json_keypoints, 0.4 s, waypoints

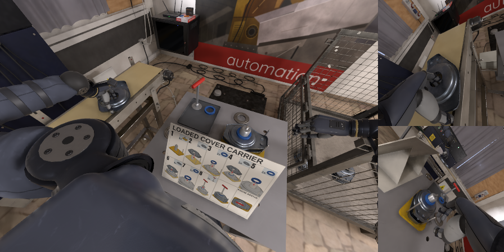R 641 -152 885, 16 31 -94, -30 92 25, 22, tips 15 28 124, 24 65 125, 6 65 125, -10 40 66, -21 39 59. L 237 624 909, 0 0 -100, -62 -78 0, 78, tips 14 1 124, 25 -92 126, 6 -93 125, -10 -41 66, -21 -39 59. Base. Head 38 54. Camera 108 46 1356, 46 36 -81, 62 -79 0
{"right": {"points": [622.1, -189.2, 997.0, 647.5, -171.5, 879.2, 635.0, -132.8, 889.8], "thumb": [14.8, 28.4, 124.1], "index": [23.8, 65.2, 125.1], "middle": [5.8, 65.5, 125.2], "ring": [-9.9, 40.2, 65.9], "little": [-21.5, 38.7, 59.2]}, "left": {"points": [236.8, 624.1, 1029.3, 206.2, 586.0, 909.2, 267.4, 662.9, 909.4], "thumb": [14.5, 0.9, 124.4], "index": [24.7, -92.2, 125.8], "middle": [5.9, -92.6, 125.4], "ring": [-9.9, -40.8, 65.9], "little": [-21.1, -39.5, 59.2]}, "base": [0.0, 0.0, 0.000], "head": [0.664, 0.942]}

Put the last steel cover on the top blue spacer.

{"right": {"points": [622.1, -189.3, 997.4, 647.5, -171.6, 879.5, 635.0, -132.7, 890.3], "thumb": [15.0, 28.7, 124.1], "index": [23.8, 65.3, 125.1], "middle": [5.8, 65.6, 125.2], "ring": [-9.9, 40.1, 65.9], "little": [-21.2, 38.7, 59.2]}, "left": {"points": [243.9, 606.8, 1029.2, 215.9, 567.1, 909.3, 271.1, 646.5, 909.1], "thumb": [14.5, 0.8, 124.5], "index": [24.7, -88.1, 125.9], "middle": [5.9, -94.1, 125.4], "ring": [-9.9, -40.7, 65.5], "little": [-20.9, -39.5, 59.3]}}
